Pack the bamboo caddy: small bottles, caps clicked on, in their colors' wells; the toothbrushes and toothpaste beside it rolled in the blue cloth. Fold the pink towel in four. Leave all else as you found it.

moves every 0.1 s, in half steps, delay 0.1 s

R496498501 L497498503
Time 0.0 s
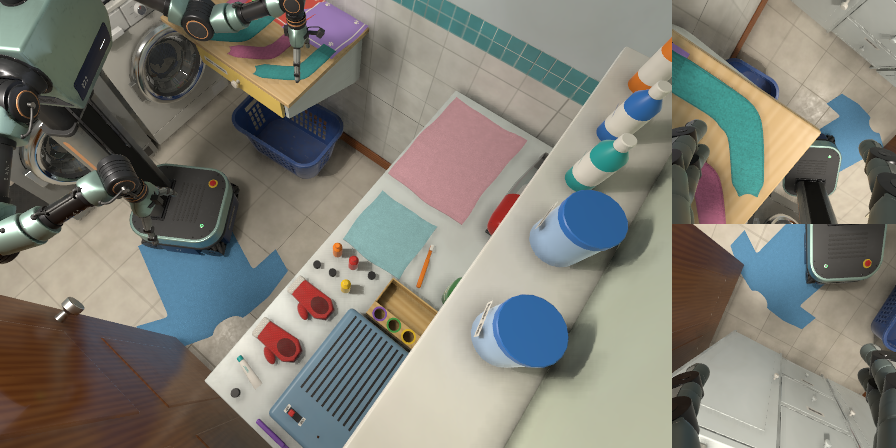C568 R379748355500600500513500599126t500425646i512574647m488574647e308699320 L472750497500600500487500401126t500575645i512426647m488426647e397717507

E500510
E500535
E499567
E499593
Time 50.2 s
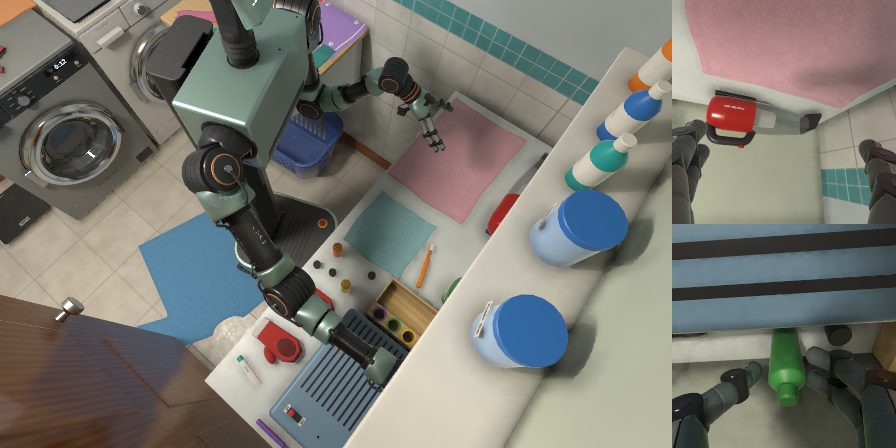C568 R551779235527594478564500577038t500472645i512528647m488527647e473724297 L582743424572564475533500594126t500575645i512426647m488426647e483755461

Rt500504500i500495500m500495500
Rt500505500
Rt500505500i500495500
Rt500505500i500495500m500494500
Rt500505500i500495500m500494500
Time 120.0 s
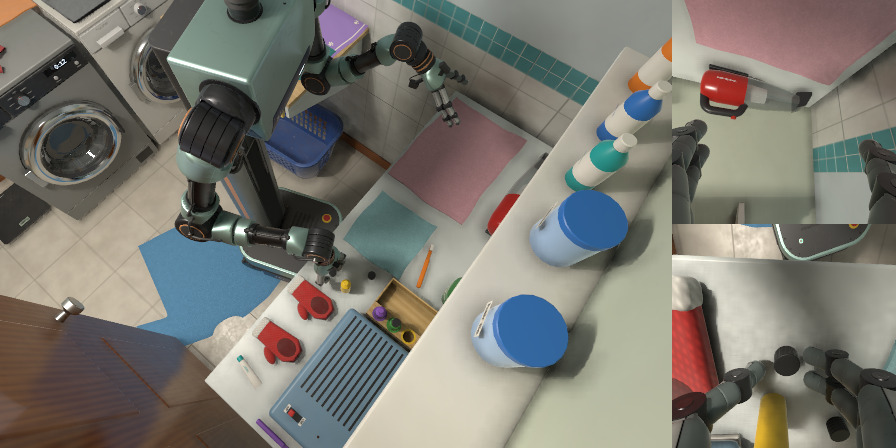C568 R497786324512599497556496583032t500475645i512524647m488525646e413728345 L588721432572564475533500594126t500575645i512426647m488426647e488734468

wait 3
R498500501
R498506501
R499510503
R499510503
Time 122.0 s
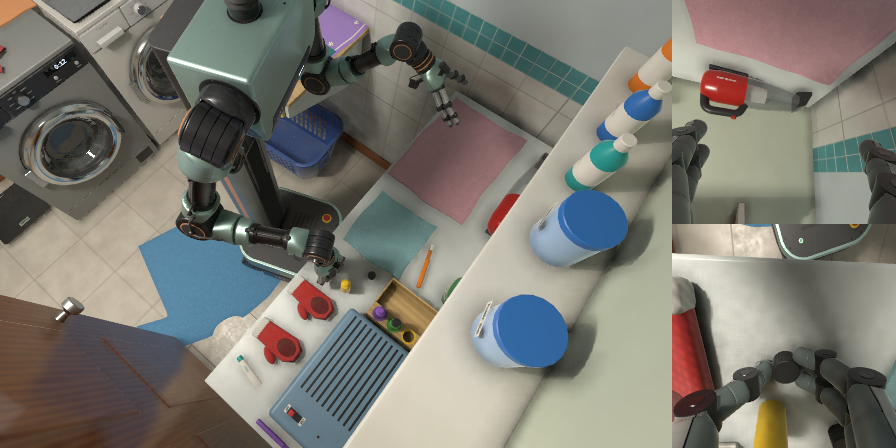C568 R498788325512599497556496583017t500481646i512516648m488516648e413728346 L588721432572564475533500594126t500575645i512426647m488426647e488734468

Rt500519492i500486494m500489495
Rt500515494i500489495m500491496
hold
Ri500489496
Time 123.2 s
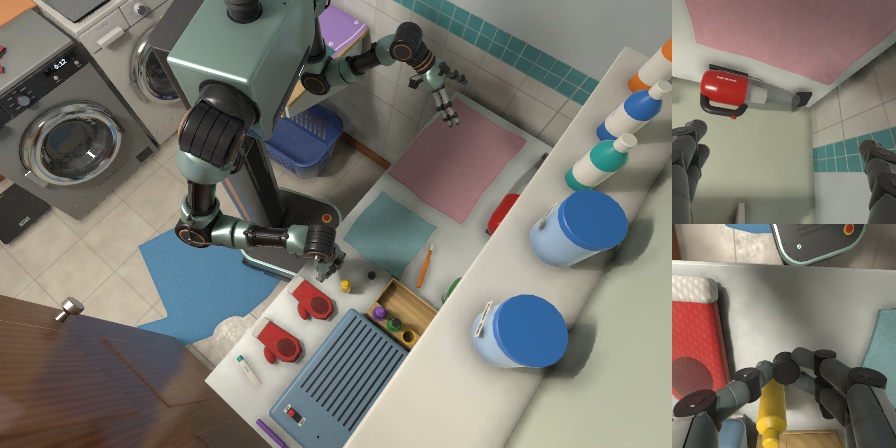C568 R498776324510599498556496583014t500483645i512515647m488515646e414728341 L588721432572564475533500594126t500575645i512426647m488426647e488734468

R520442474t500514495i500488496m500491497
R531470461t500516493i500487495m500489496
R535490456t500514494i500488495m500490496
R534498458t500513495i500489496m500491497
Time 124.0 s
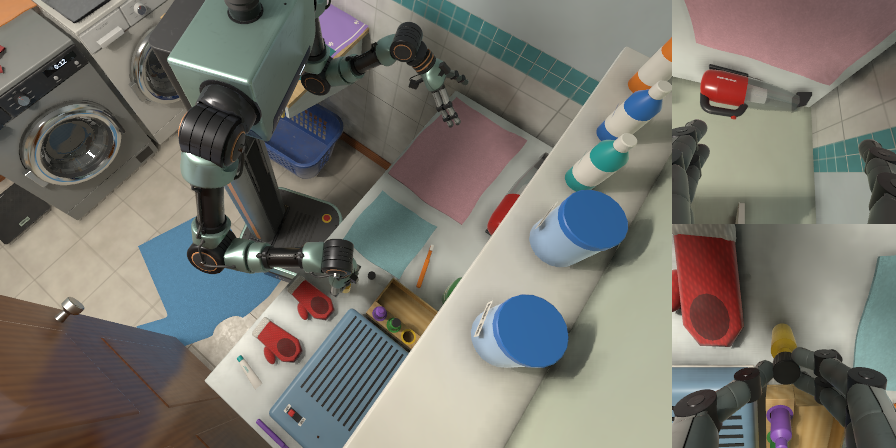C568 R507768312510600499556495582014t500484645i512515647m488515646e425725324 L588721431572564475533500594126t500575645i512426647m488426647e488734468

hold
hold
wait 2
R499500503
hold
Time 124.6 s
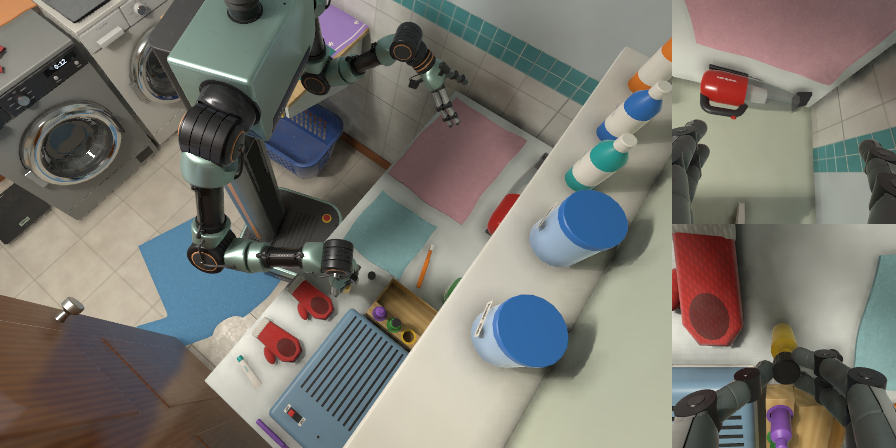C568 R508768312510599499556495582014t500484645i512515647m488515646e425726324 L588721431572564475533500594126t500575645i512426647m488426647e488734468

hold
R500498500
hold
hold
R499500503501500502500
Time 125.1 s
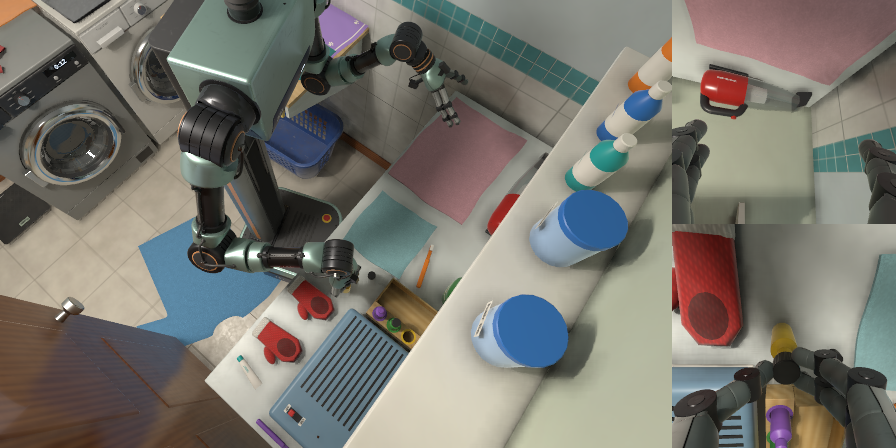C568 R508768312510599499556495583014t500484645i512515647m488515646e425726325 L588721432572564475533500594126t500575645i512426647m488426647e488734468

R499500503501500504500
R498500501502500506500
R498500501502500506500
R499500503501500504500
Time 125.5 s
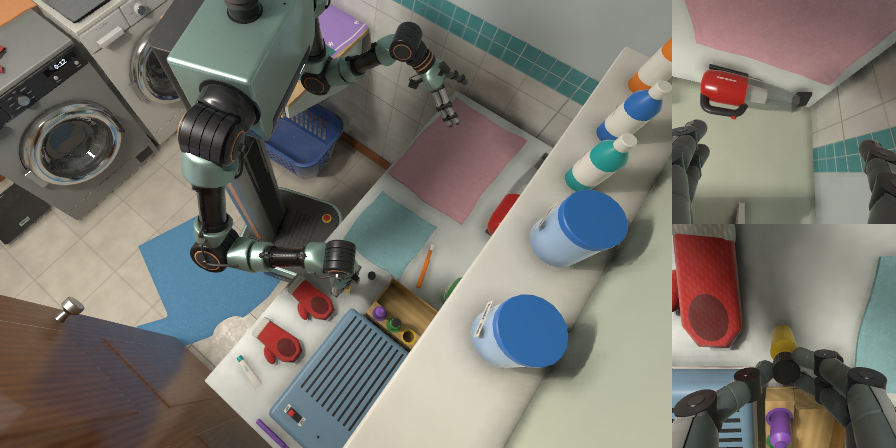C568 R508768312508600500556496582014t500484645i512515647m488515646e427726325 L588721432572564475533500594126t500575645i512426647m488426647e488734468

hold
hold
hold
R498500501
hold
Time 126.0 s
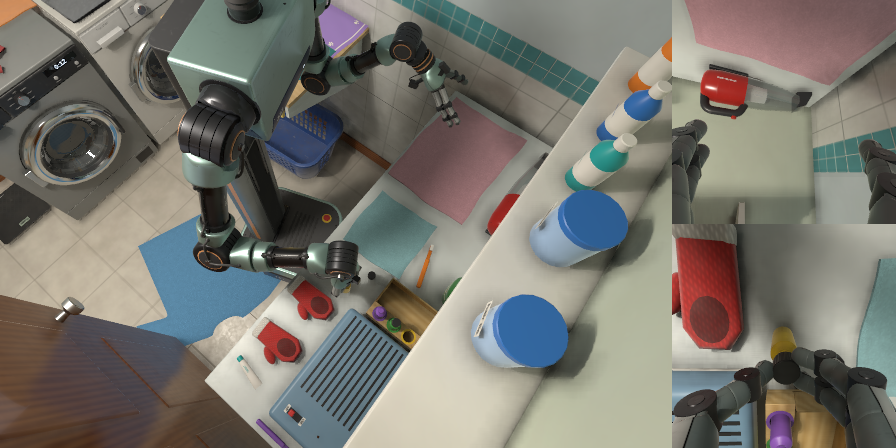C568 R508768312506600501557496582014t500484645i512515647m488515646e428727326 L588721432572564475533500594126t500575645i512426647m488426647e488734468

R496504501
R497506503
R499506503
R498506501
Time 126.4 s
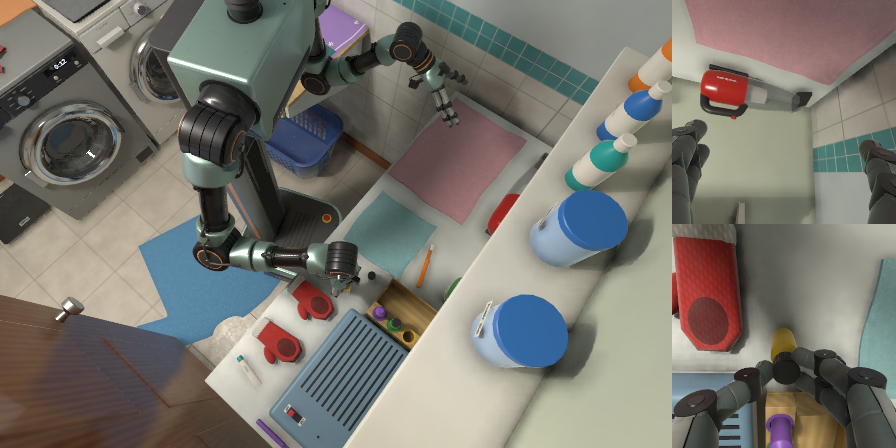C568 R507770313506600501556496582014t500484645i512515647m488515646e427727326 L588721431572564475533500594126t500575645i512426647m488426647e488734468

R498506501
R498506501
R498506501
R498506501
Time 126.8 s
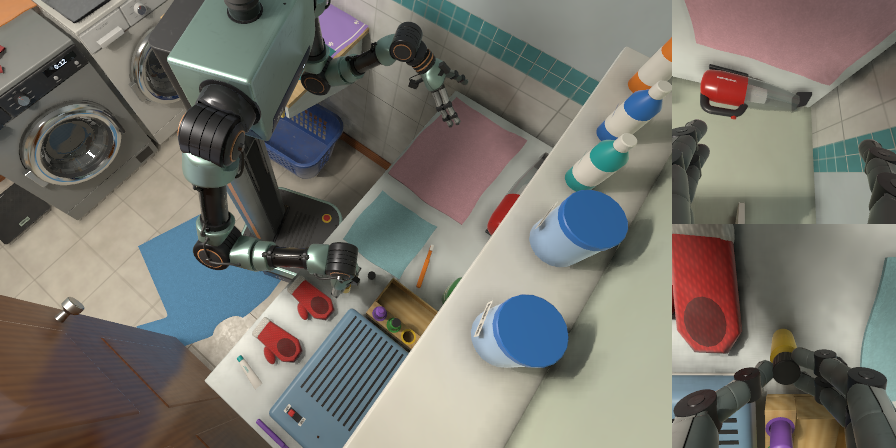C568 R508771312506600501556496582014t500484645i512515647m488515646e427727327 L588721432572564475533500594126t500575645i512426647m488426647e488734468

Rt500515494i500487495m500490497
R498498501t500518492i500485494m500488496
hold
hold
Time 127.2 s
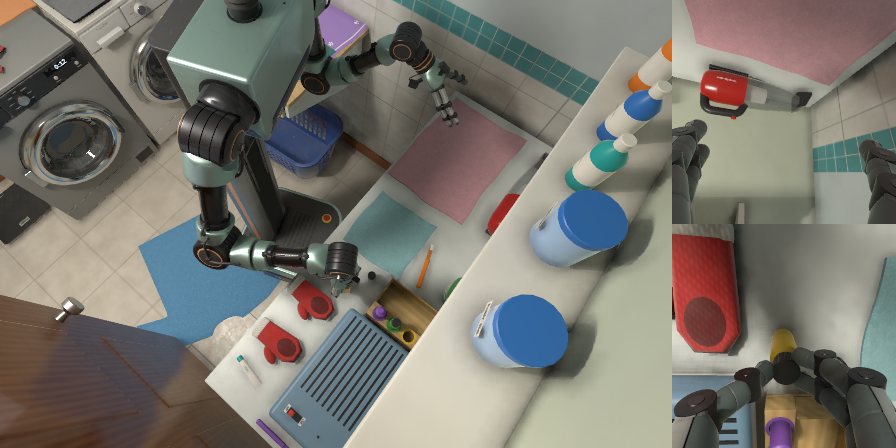C568 R508771313506600501556496582014t500484645i512515647m488515646e427727327 L588721432572564475533500594126t500575645i512426647m488426647e488734468

hold
hold
hold
Rm500488495
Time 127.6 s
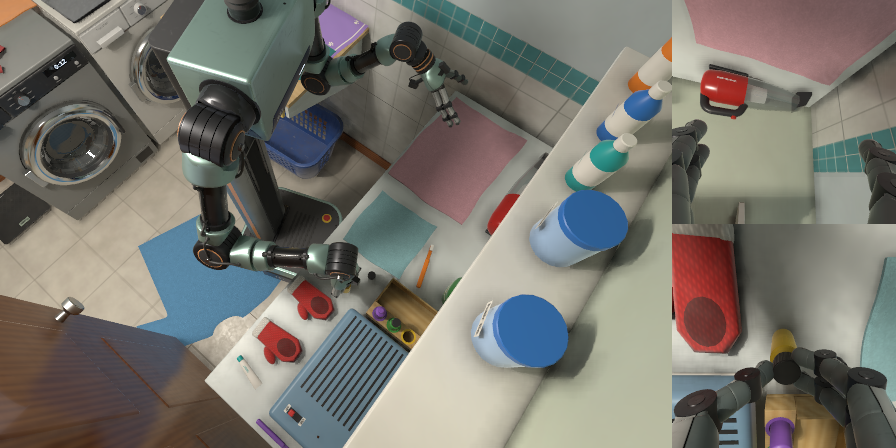C568 R508771313506600501556496582013t500484645i512515647m488515646e427727327 L588721432572564475533500594126t500575645i512426647m488426647e488734468

R498502501t500513495i500488495m500492497
Rt500514494i500487495m500491497
R498504501t500516493i500486494m500489496
Rt500518492i500484493m500487495
R498506501
R498508501
Ri500484494
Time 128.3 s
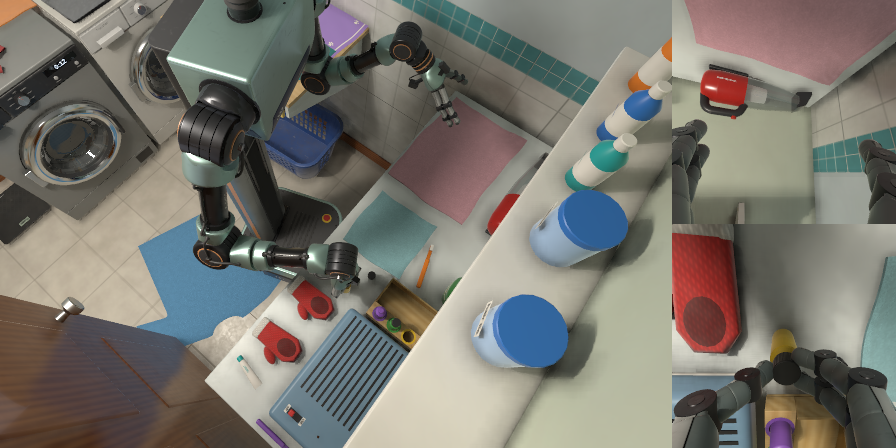C568 R508772313506600501556496582013t500484645i512515646m488515646e427727327 L588721432572564475533500594126t500575645i512426647m488426647e488734468

R496508501
R496508501
R496510501
hold
R498512501
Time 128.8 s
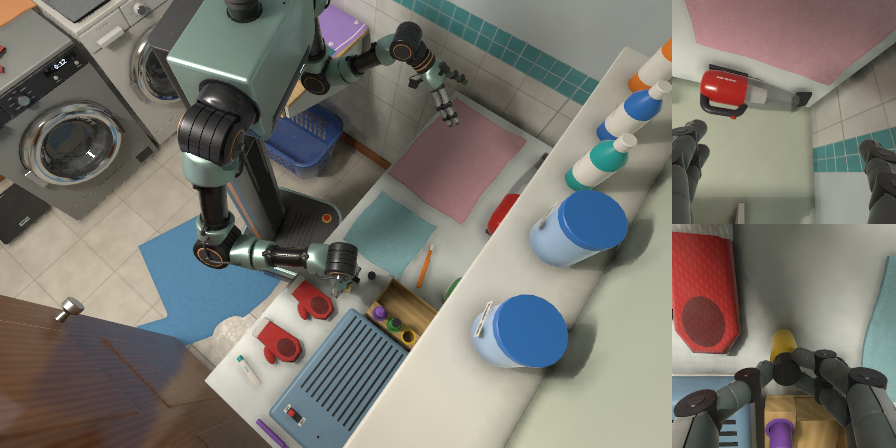C568 R508772313506600500556496582013t500484645i512515646m488514646e427727327 L588721432572564475533500594126t500575645i512426647m488426647e488734468

hold
hold
R494490502500500500500
R495466504497500497500
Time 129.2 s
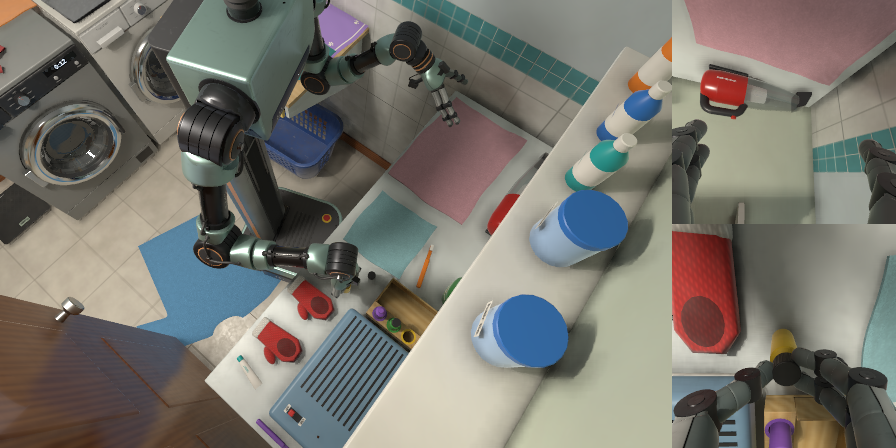C568 R508772313506600500556496582013t500484645i512515646m488514646e428728328 L588721432572564475533500594126t500575645i512426647m488426647e488734468

R509444507493502492500t500516493i500485494m500490496
R526434514492504488500t500512495i500488495m500492497
R551440518489504487500
R570454513489504487500
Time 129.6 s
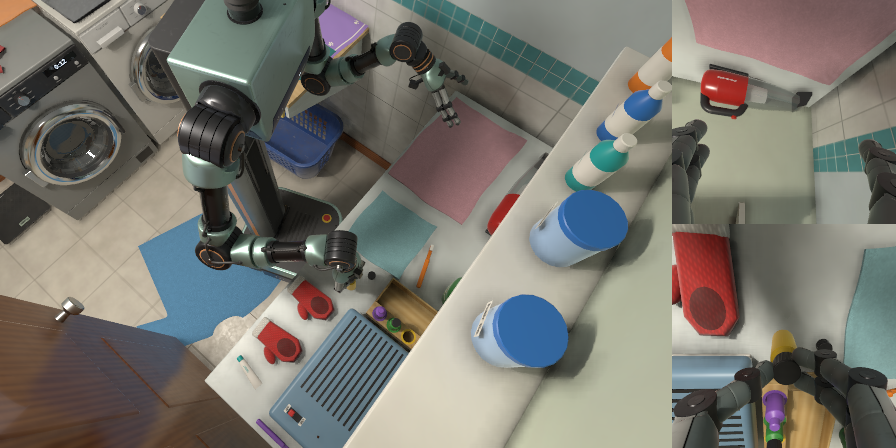C568 R511761314512599495558497582014t500484645i512515647m488515646e428728327 L588721431572564475533500594126t500575645i512426647m488426647e488734468

R580472497495506491500t500514494i500487495m500491497
R577490477499506498500t500513495i500488495m500492497
R575498461503504503500
R577498454503504503500i500487495m500491497
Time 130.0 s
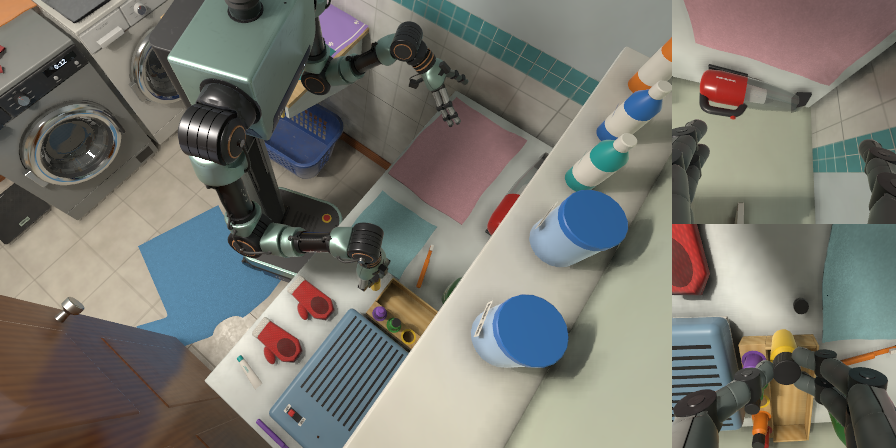C568 R529756312516598492561497579014t500484645i512515647m488515646e447731335 L588722432572564475533500594126t500575645i512426647m488426647e488734468

R581496448503504503500t500516494i500486495m500490497
R578496445503504503500t500518492i500484494m500488496
R577498436503504503500
R571500430503506503500i500483493m500487495
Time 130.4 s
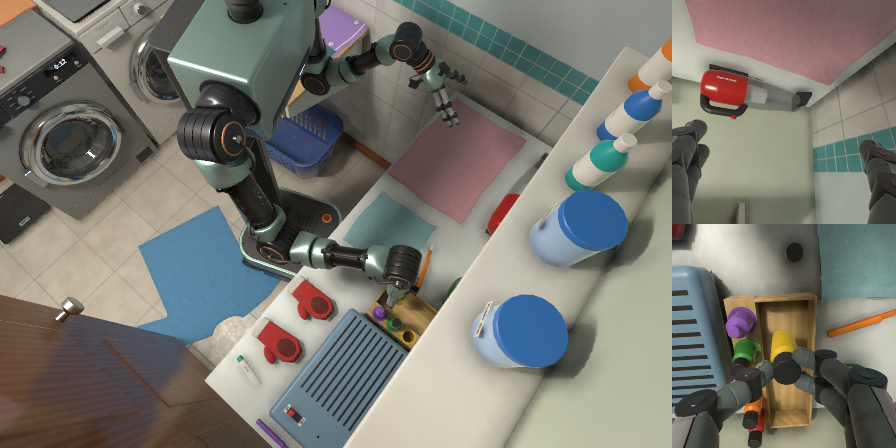C568 R546756300513599495563496577013t500484645i512515647m488515646e466726329 L588721432572564475533500594126t500575645i512426647m488426647e488734468

R548502432504506505500
R525504432504508505500
R494508434503508503500
R474512439503506503500
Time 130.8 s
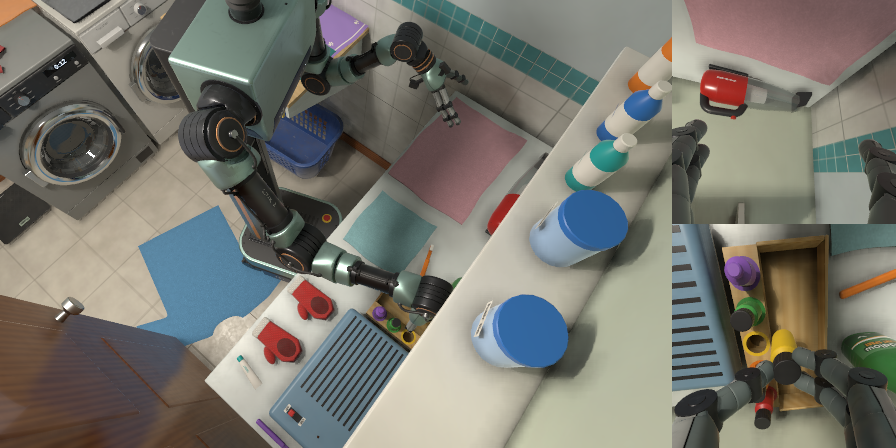C568 R555757285508600498567496574013t500484645i512515647m488515646e479716321 L588721432572564475533500594126t500575645i512426647m488426647e488734468

R474518456t500515493i500485494m500489496
R486520473t500512495i500487495m500492497
R494514489
hold
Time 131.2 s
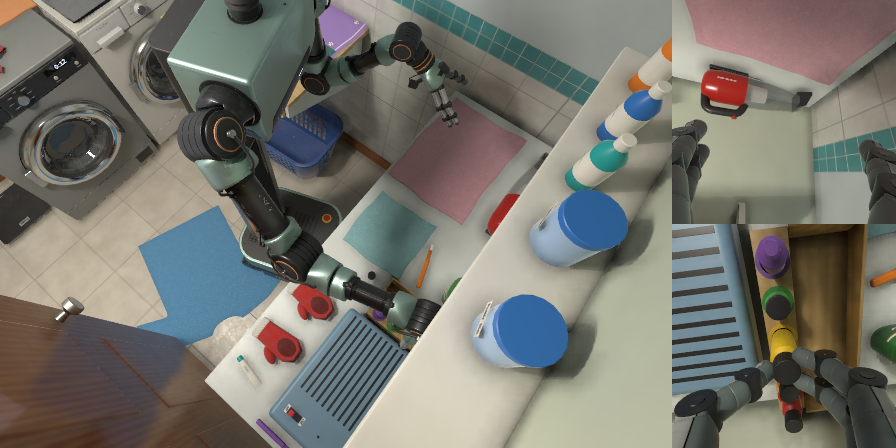C568 R551762276507600499569496573014t500484645i512515647m488515646e478713315 L588721431572564475533500594126t500575645i512426647m488426647e488734468

R499498503
hold
hold
R498500501
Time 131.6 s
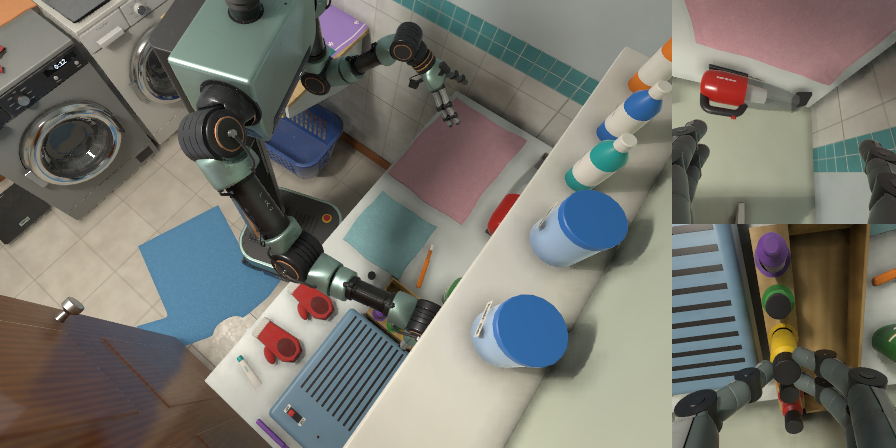C568 R551762276507600499568496573014t500484645i512515647m488515646e478713315 L588721432572564475533500594126t500575645i512426647m488426647e488734468

R499502503500502500500
R499502503
R499500503
hold
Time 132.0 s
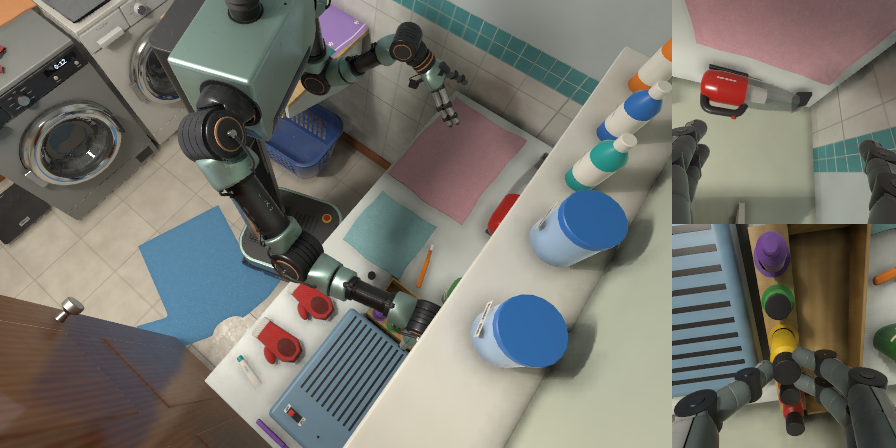C568 R551763276507600499569496572014t500484645i512515647m488515646e478713315 L588721431572564475533500594126t500575645i512426647m488426647e488734468

hold
R499498503
R499500503
R499502503
R499504503
R499506503
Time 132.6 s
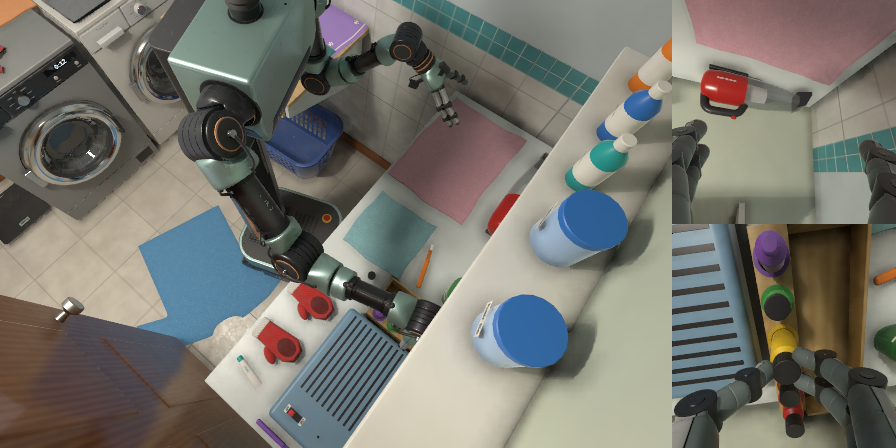C568 R551763276507600499569496572014t500484645i512515647m488515646e478713315 L588721431572564475533500594126t500575645i512426647m488426647e488734468

R498508501
R498508501
R498508501
R499508503
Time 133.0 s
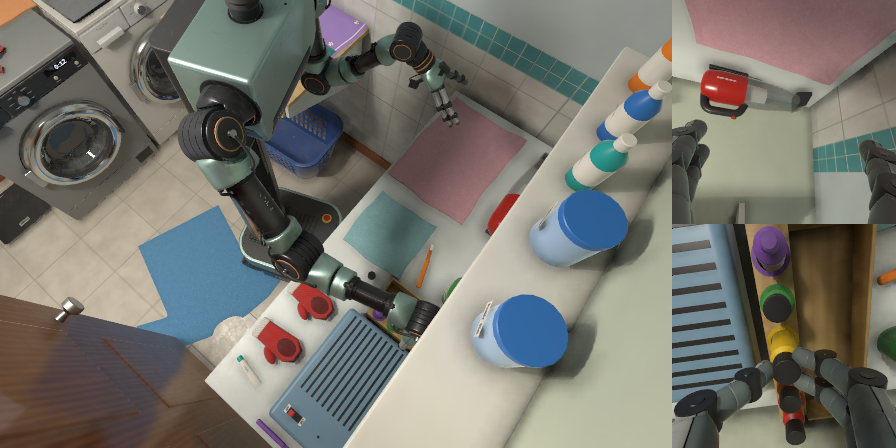C568 R552766276507600499569496572014t500484645i512515647m488515646e478713316 L588721431572564475533500594126t500575645i512426647m488426647e488734468

R499508503
R496508501
R496508501
R496508501
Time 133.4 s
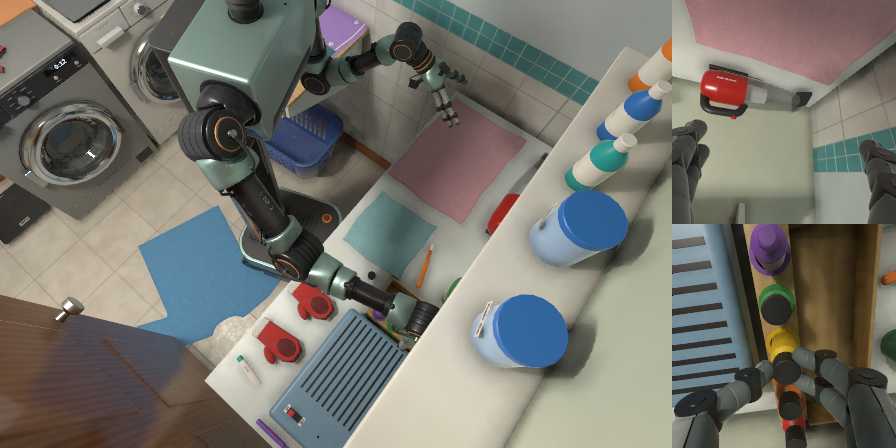C568 R551768276507600499569496572014t500484645i512515647m488515646e478713316 L588721432572564475533500594126t500575645i512426647m488426647e488734468

R498506501
R498506501
R499506503
R499506503
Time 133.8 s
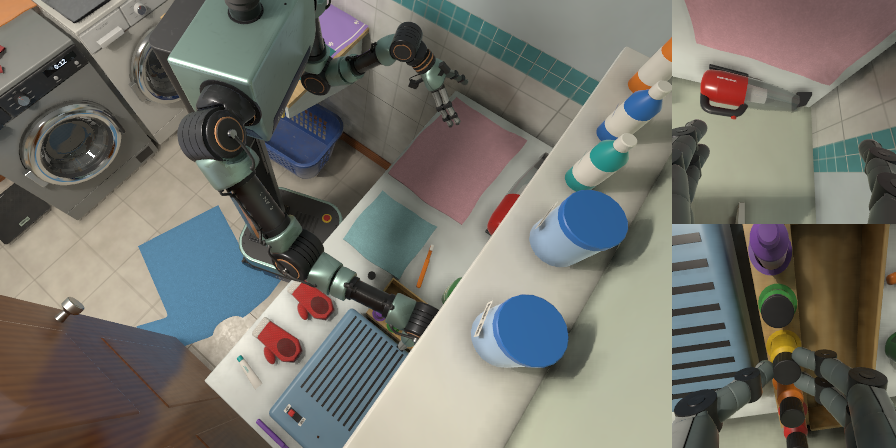C568 R551770276507600499569496572014t500484645i512515647m488515646e478713316 L588721431572564475533500594126t500575645i512426647m488426647e488734468

Rt500513495m500491497
R499498503t500516493i500485494m500489496
hold
R498498501
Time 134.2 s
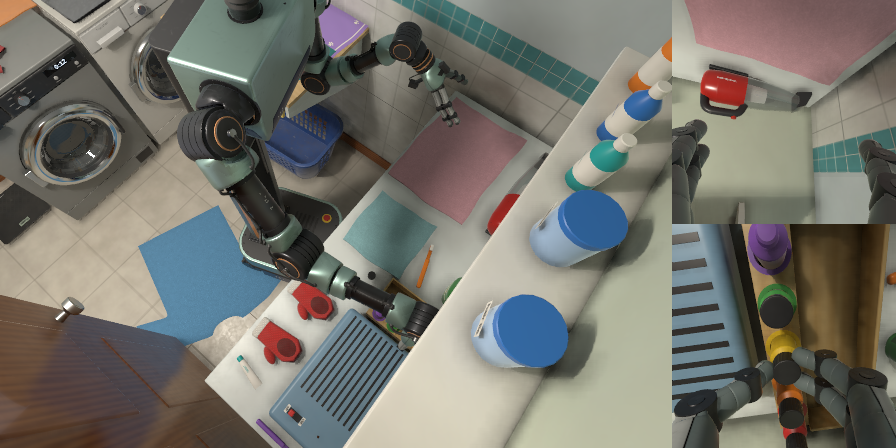C568 R552770276507600499569496572014t500484645i512515647m488515646e478713316 L588721432572564475533500594126t500575645i512426647m488426647e488734468

hold
hold
hold
Rt500510496i500491497m500493498
Rt500502500i500498500m500499500
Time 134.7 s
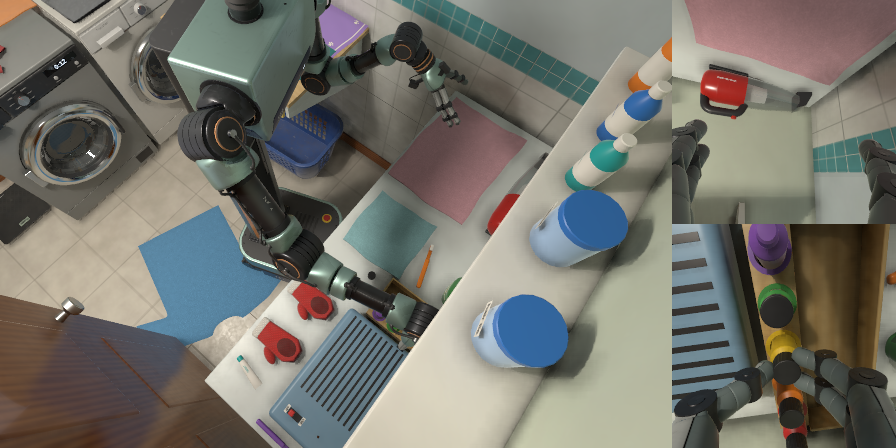C568 R552770276507600499569496572015t500483645i512516647m488516647e478713316 L588721432572564475533500594126t500575645i512426647m488426647e488734468

Rt500499500i500501500m500501500
Rt500498500i500502500m500503500
Rt500497499i500504499m500504499
Rt500494500i500507500m500507500
Rt500492500i500509500m500508500
Rt500494500i500506500m500506500
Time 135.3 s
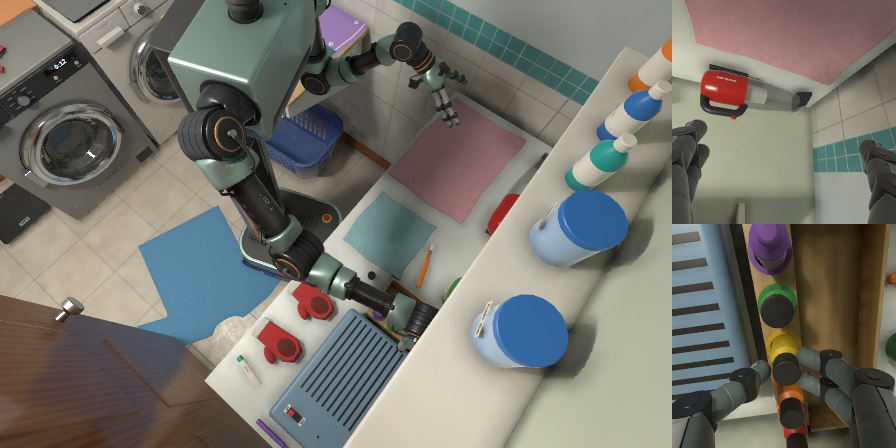C568 R552770276507600499569496572024t500479645i512521647m488521646e478713316 L588721431572564475533500594126t500575645i512426647m488426647e488734468

Rt500497500m500503500
hold
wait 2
R498472505499498496500
R495452510496498495500
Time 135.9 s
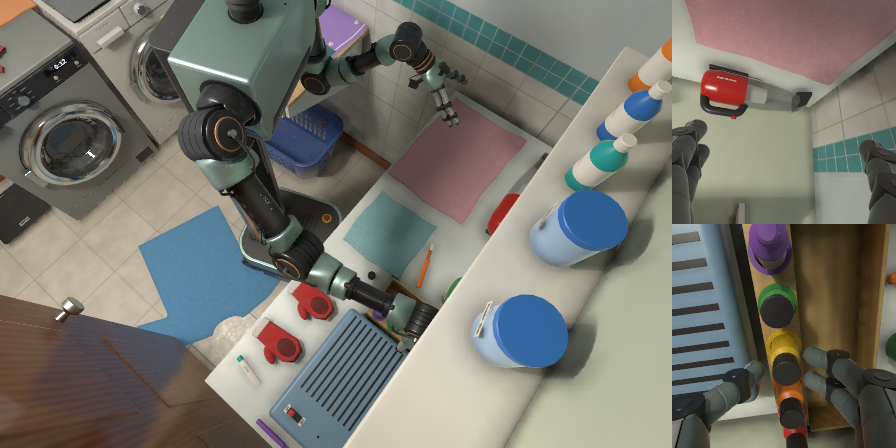C568 R552770276507600499569496572033t500474645i512525647m488525646e478713316 L588721432572564475533500594126t500575645i512426647m488426647e488734468

R490458525496498495500
R483478542496496495500
R475492566496494495500
R465496587496492495500
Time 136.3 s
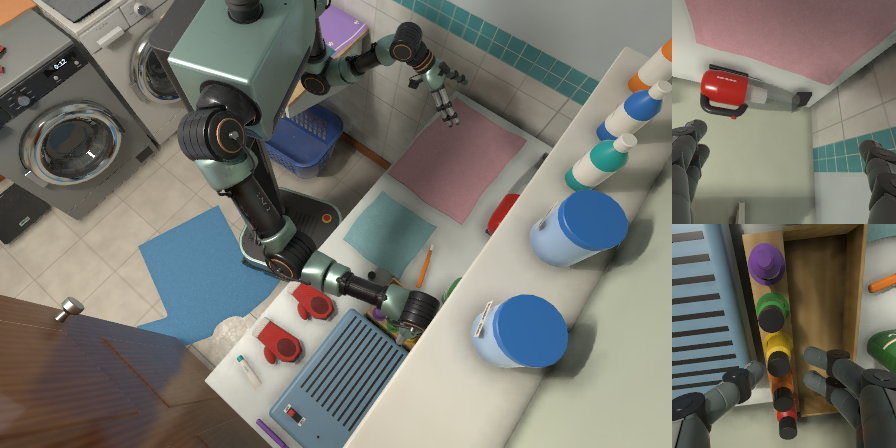C568 R550763281511599496567496574033t500474645i512525647m488525646e473717318 L588721431572564475533500594126t500575645i512426647m488426647e488734468

R458498596496494495500
R455498595496494495500
R452504591499494498500
R450512588501492502500
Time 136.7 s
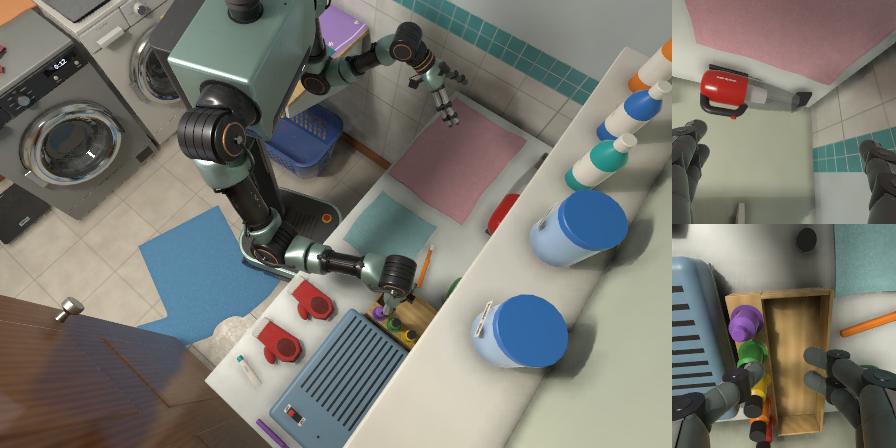C568 R542762300515599493563496577033t500474645i512525647m488525646e461727329 L588721432572564475533500594126t500575645i512426647m488426647e488734468

R452520581503492503500
R455528571503494501500
R465538551503496501500
R477544530501498504500
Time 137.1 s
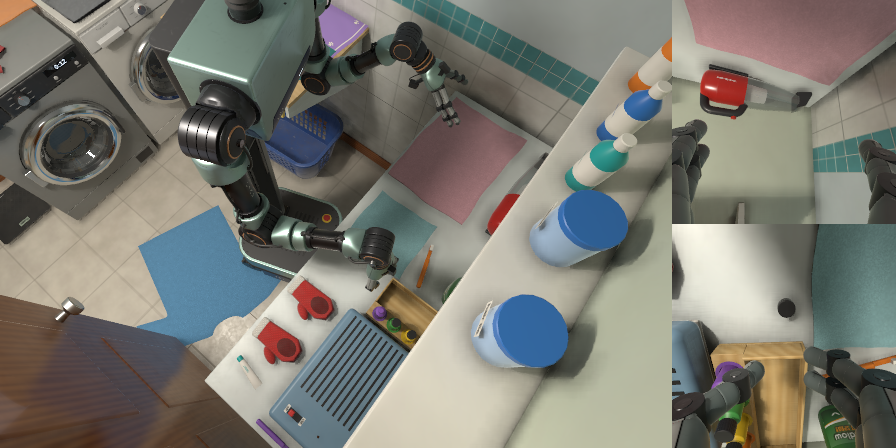C568 R532767318515599495559495580033t500474645i512525647m488525646e451733344 L588721432572564475533500594126t500575645i512426647m488426647e488734468

R485544516
R491540510503500501500
R495522504
R498506501500500500500
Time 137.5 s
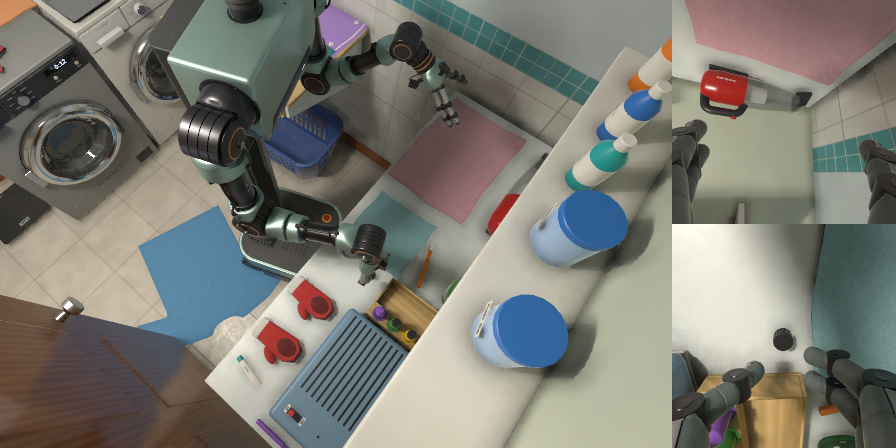C568 R528776322513599496559495581033t500474645i512525647m488525646e447734349 L588721432572564475533500594126t500575645i512426647m488426647e488734468

R498498501
hold
R498500501
R498508501
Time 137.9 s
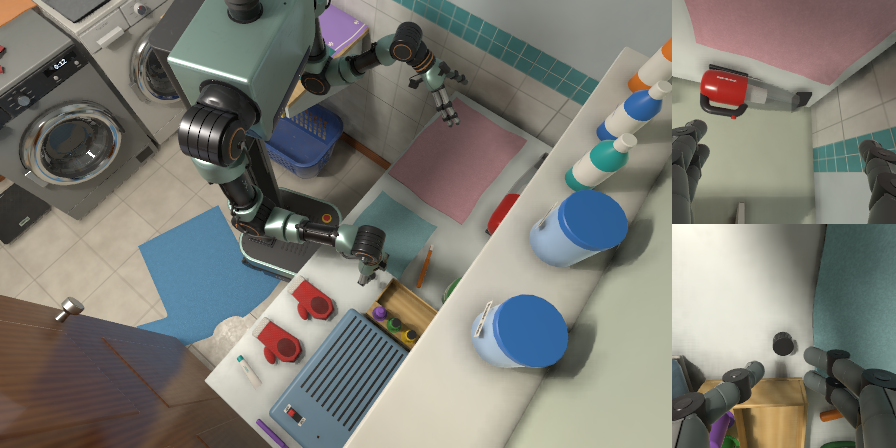C568 R528777322513599496559495581033t500474645i512525647m488525646e446734350 L588721432572564475533500594126t500575645i512426647m488426647e488734468

R498518501
R496528501
R496534501
R496528501
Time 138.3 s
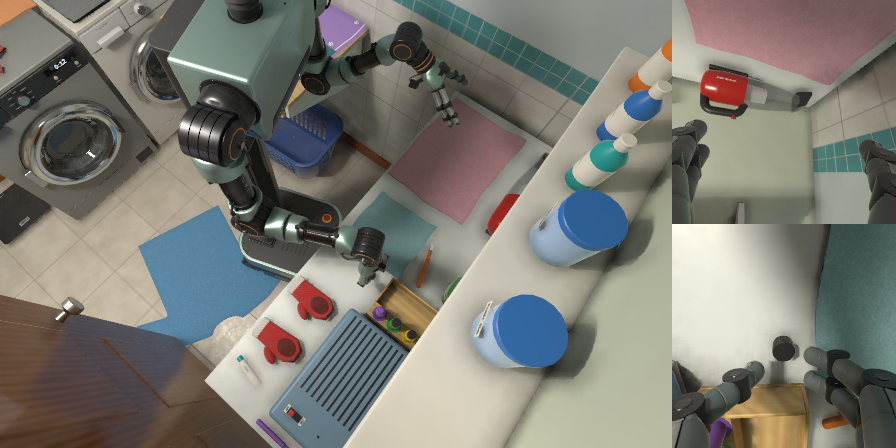C568 R528781322513599496559495581033t500474645i512525647m488525646e446734350 L588721432572564475533500594126t500575645i512426647m488426647e488734468

R498520501
R498508501500500500500
hold
R498498501
